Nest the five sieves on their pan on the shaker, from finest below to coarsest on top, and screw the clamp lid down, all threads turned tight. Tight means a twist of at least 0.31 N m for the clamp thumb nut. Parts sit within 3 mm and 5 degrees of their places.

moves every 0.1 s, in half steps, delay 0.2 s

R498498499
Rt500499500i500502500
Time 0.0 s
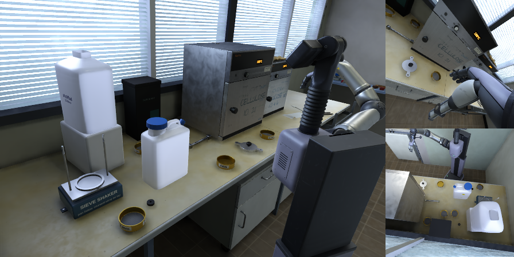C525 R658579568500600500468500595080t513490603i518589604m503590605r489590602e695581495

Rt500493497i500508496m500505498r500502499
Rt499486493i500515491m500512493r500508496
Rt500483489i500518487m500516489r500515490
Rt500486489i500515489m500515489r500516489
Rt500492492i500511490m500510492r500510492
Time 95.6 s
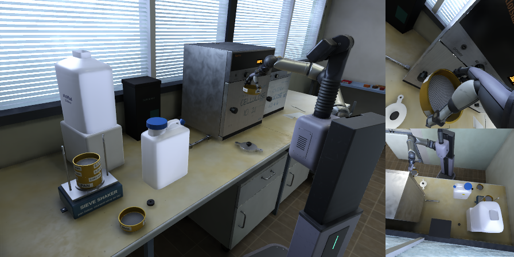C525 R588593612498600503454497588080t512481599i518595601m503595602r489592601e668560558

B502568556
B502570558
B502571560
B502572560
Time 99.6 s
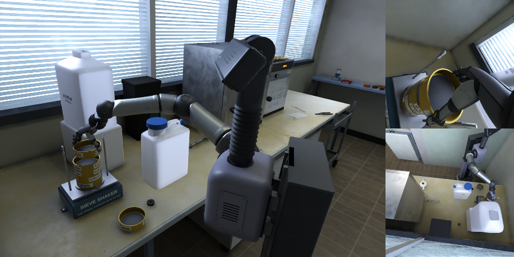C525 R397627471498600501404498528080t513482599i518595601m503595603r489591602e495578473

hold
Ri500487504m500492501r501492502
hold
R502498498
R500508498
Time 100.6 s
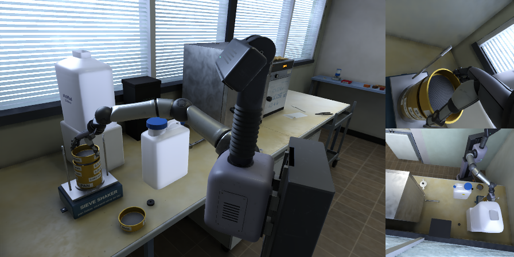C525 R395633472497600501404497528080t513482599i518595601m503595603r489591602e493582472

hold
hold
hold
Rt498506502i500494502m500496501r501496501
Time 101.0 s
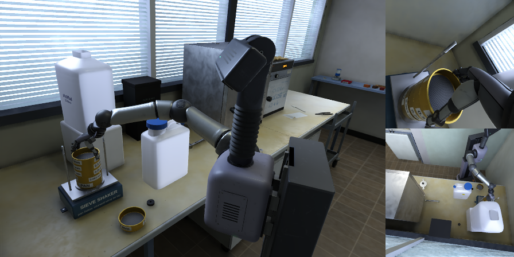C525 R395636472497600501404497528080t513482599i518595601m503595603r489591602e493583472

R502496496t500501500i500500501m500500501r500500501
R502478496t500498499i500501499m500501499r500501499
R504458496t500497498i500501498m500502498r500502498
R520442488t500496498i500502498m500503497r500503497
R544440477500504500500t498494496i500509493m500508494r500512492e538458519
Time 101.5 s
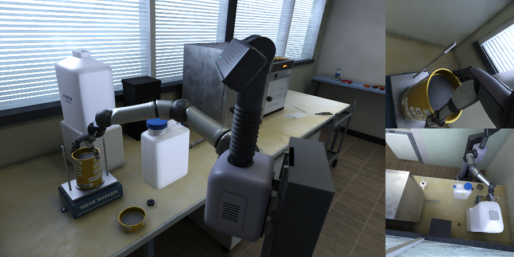C525 R395635472497600501404497528080t514480599i518597601m503596602r489592602e493582472

R576452465500506500500t498492494i500511492m500511492r500514490e562448533
R603470453500510500500t500494495e579444539
R619490444500512500500r500506495e582448537
R623508440500514498500m500501499e578458531
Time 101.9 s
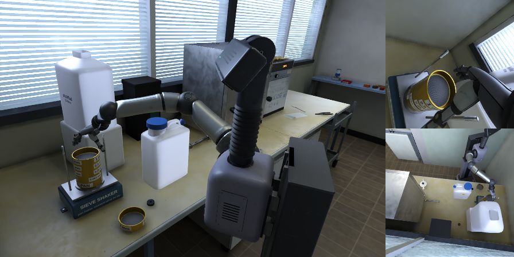C525 R403625468497600501405496530080t512472594i518606594m503606595r489605593e499576475

R617532438500516498500t500500499e562474523
R609554441500516498500i499500500e546486517
R597574441500516498500e522498512
R585588443500516498500
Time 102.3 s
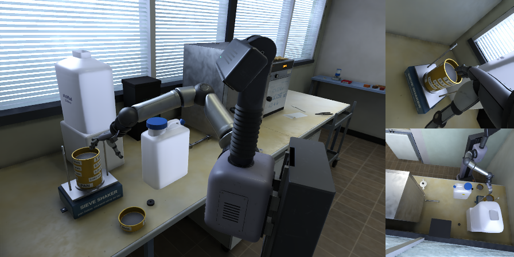C525 R424628458496600501408496538080t513471591i518608592m503608593r489609589e513568480

R571602447500516498500
R559612449500514500500
R549618451498514500500e446540489
R543620451498512500500e436554485
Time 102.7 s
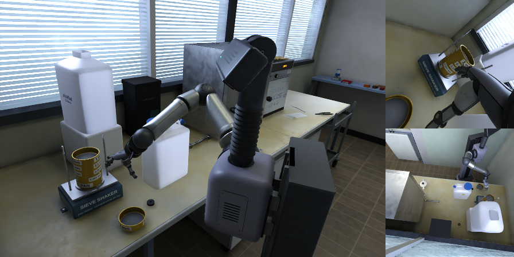C525 R438644449497600502412496547080t513471591i517608592m503608593r489609589e514568482

R535618454500512500500e430564481
R529610458500510500500
R522590466500508500500
R516564476
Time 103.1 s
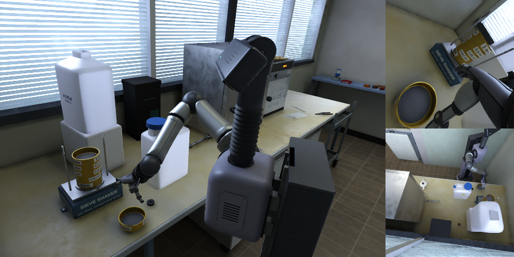C525 R445664441497600502415497553080t513471591i517608592m503608593r489609589e504576479

R510536486
hold
hold
hold
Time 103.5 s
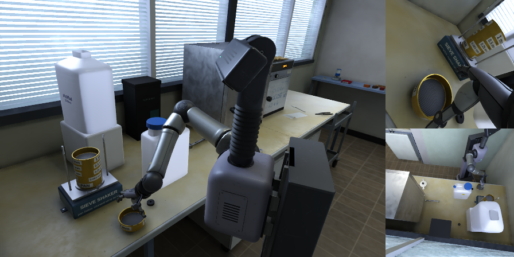C525 R448675437497600502417497555080t513471591i517608592m503608593r489609589e496585476

hold
hold
R500498500
hold
R500500500
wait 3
R500512498500502498500
R500526496
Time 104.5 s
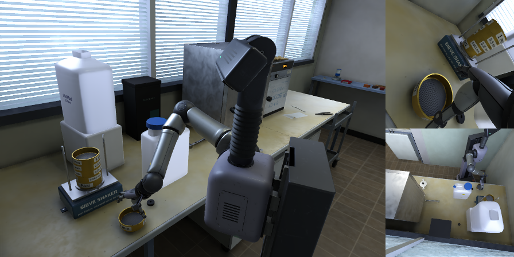C525 R448676438497600502417497555080t513471591i517608592m503608593r489609589e496585476

R500540496
R500544498
R500540498
R500532498
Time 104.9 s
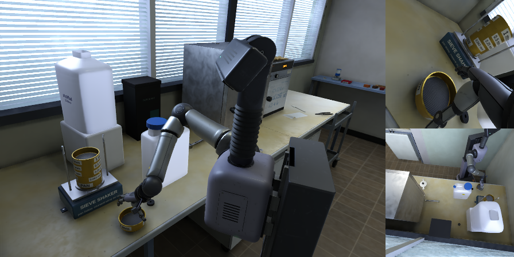C525 R448680437498600502417498556080t513471591i517608592m503608593r489609589e494587475

R500520498
hold
hold
hold
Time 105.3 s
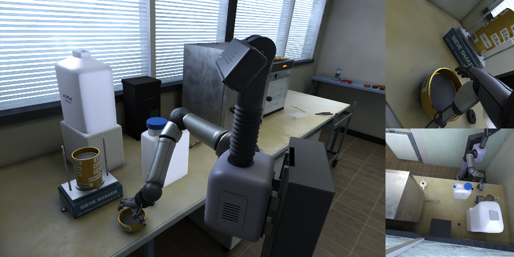C525 R448686437498600502417498556080t513471591i517608592m503608593r489609589e492592474

Rt500503503i500494504m500496503r500496503
Rt500505504i500493505m500495504r500496504
Rm500495504r500496504
Ri500495504m500495504r500495504
Ri500495503m500495503r500494504
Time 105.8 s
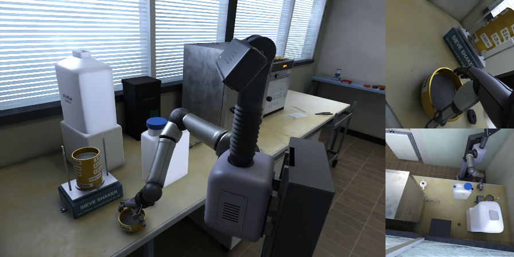C525 R448686437498600502417497556080t513474594i517602596m503604596r489606592e492592474

Rt500502501i500494503m500495503r500494504
Rt500502502i500499500m500495503r500494504
Rt500503502m500495503r500495503
Rt500504503m500495503r500494503
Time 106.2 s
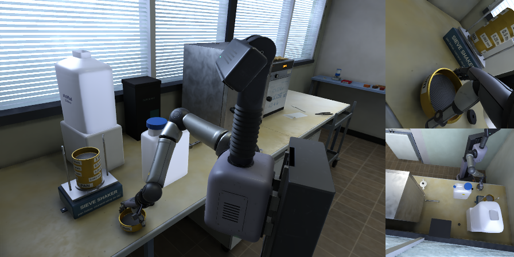C525 R448686437498600502417497556080t513477596i517597599m503598600r489599597e492592474

Rt500505503i500501500m500495503r500494503
Rt500503502i500499501m500499500r500498501
Rt500509503i500495502m500497500r500499500
Rt500515505i500491503m500495500r500498501
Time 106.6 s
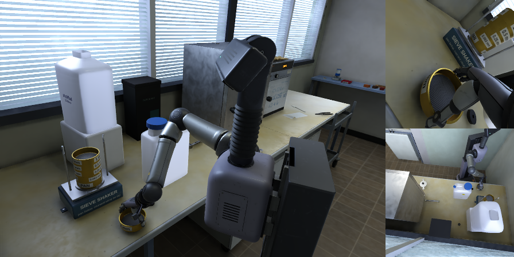C525 R448686437498600502417497556080t513480598i517599598m503595603r489593601e492592474

Rm500494501r501497501
Rt499514504i500491504m500491502r501496501
Rt499515504r501495501
Rt498514504
Rr501496501
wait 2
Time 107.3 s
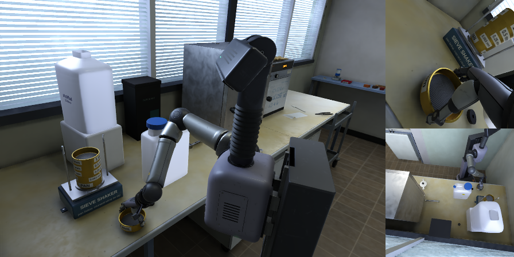C525 R448686437498600502417497556080t514484600i518597600m503595602r489593601e492592474

R500496498
R500490498
R500476498
R500460498t498512503i499490503m501491502
R498440500
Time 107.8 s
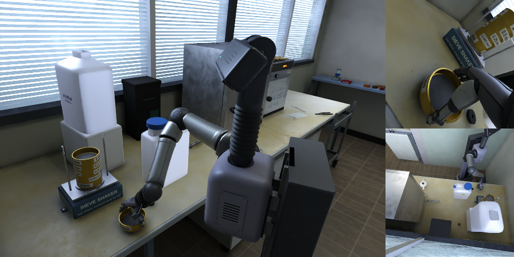C525 R448685437498600502417497556080t513484600i518596600m503595602r489593601e492592474

R494422502
R482406510500496500500
R470394516500492502500
R460386521500490502500e552438517
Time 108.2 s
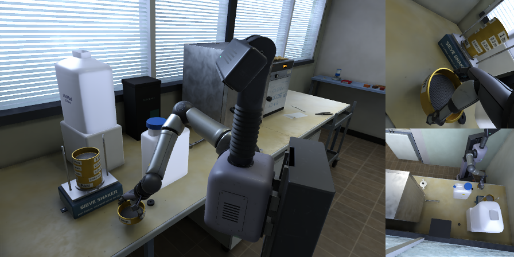C525 R447675438498600502417497556080t513484600i518596600m503595603r489593601e495585475

R456382525500490500500e552444515
R452382527500490500500e548452511
R448384529500490500500t497511503i498490504m501490502
R444388529500490500500
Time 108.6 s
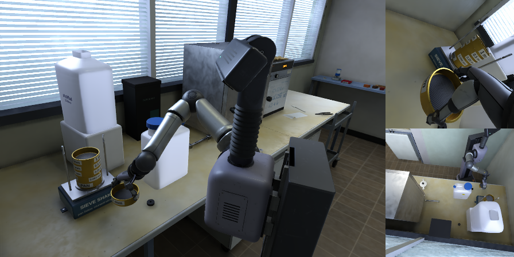C525 R440655442498600501414497551080t513484600i518596600m503595603r489593601e504574478

R440390533500488500500
R434396537500488502500
R429404543500486502500e504492496
R421416547502486502500e488504494
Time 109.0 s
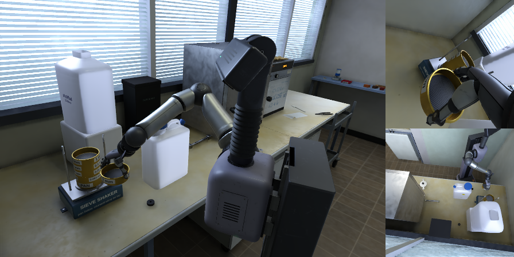C525 R430636448498600501411498545080t513484600i518596600m503595603r489593601e510567478

R415428555502486500500e474514490
R407450561502484500500
R403470567500484502500t497510503r501495502
R405492567502486502500
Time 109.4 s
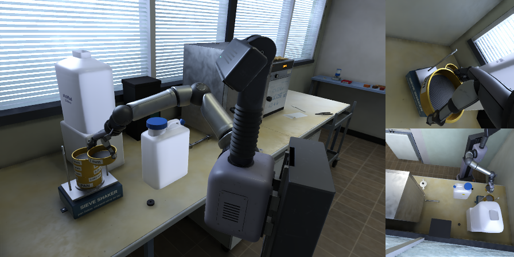C525 R416622457497600501408497538080t513484600i518596600m503595603r489593601e509567477

R415508565502488502500
R435516551502490502500m501491502r501494502
R454516535
R476508518
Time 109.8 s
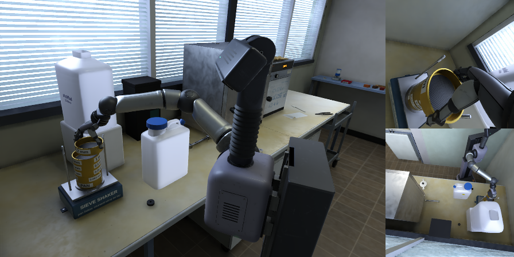C525 R400621468497600500405497530080t513483600i518596600m503594603r489592601e500573474

hold
hold
hold
hold
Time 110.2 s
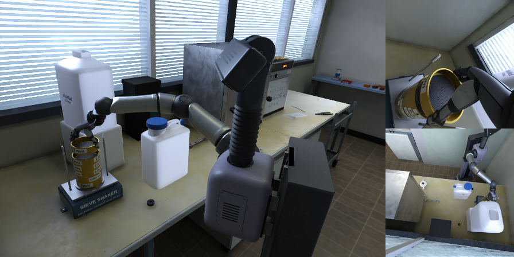C525 R396623472497600501404497528080t513483600i518596600m503594603r489592601e495578471

R498510498t498511503r501493502
R496520496
R496526496
R498522496
R500520496e496518506
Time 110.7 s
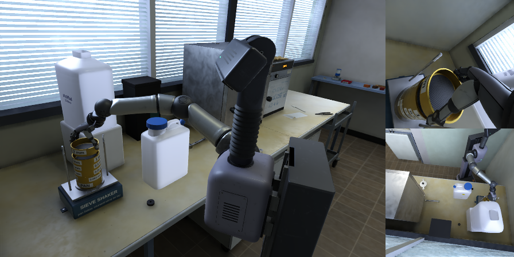C525 R395625472496600501404496528080t513483600i518596600m503594603r489592601e494578471

R502516496500498500500e498514506
R502510498
hold
hold
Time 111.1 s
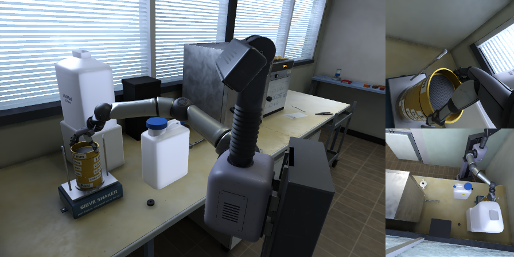C525 R395629472497600501404496528080t513483600i518596600m503594603r489592601e494581472

hold
Rt498505502i499495502m501496501r501496501
R502496498t500500501i500500501m500500501r500500501
R502484498t500499499i500501499m500501499r500502499
R502468498t500498499i500502498m500502498r500503498
R502446498500502500500t500498498i500503497m500504497r500503497
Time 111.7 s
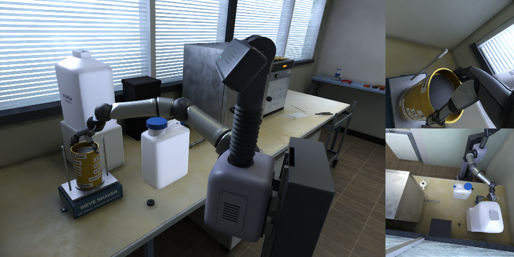C525 R395629472497600501404497527080t513481599i518597600m503595603r489592601e494581472

R508432500500504500500t500494496i500508494m500510493r500511492
R518424506500510498500t499493495m500509493
R526426512500514498500t497495496r500509494
R528438514500514498500t499498498
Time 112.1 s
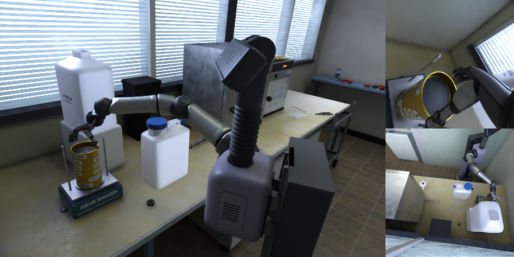C525 R395622472497600500404497528080t514478597i518601597m503600600r489598598e494578471

R522454510500512498500
R514474506t501500499r501501499
hold
hold
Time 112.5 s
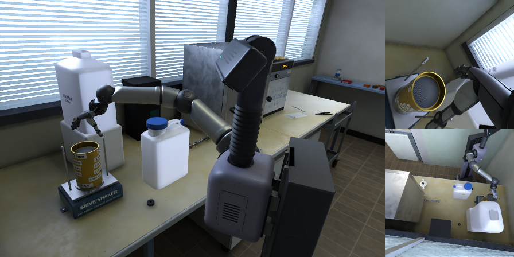C525 R399611474498600500407498536080t512473594i518605594m503606595r489606592e497572471

hold
hold
B500497494
B500492485
B500485474
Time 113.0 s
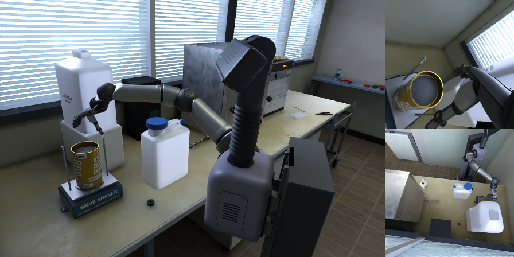C525 R400610475498600500407498537080t513473593i518605594m503606595r490607591e498572471

B499480463
B499475453
R504496500 B499470444
B498466437
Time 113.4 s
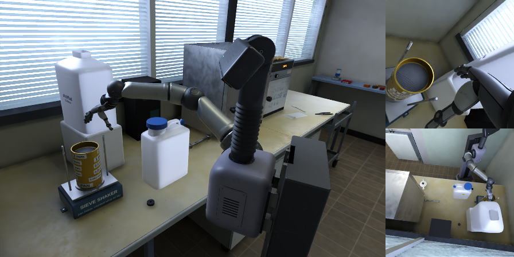C525 R409610490499600501410498544080t513473593i518605594m503606595r490607591e506572479

B497463431
B497461426
B498459422
B497458421
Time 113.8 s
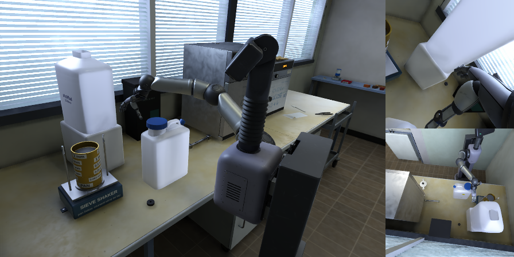C525 R437610527499600501420498559080t513473593i518605594m503606595r490607591e531572498

B497458421
B497459422
B497460425
B497462430
